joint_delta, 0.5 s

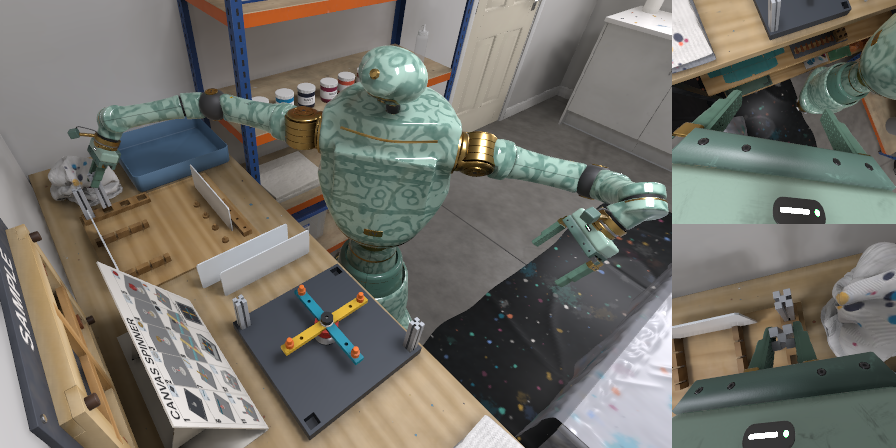R joints 104 109 -97 54 119 -64 -3, 233 -872 148, 43 -35 -83, -63 -78 1, 26. L joints -25 80 60 110 163 -121 -10, 360 411 274, 15 -54 -83, -96 -27 1, 110. Torso joints 289. Base. Camera 1060 34 934, -72 -12 -68, -21 98 4

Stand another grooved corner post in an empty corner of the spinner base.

R504531560695512420485492 L500500503500503497503500 T499 B500500500
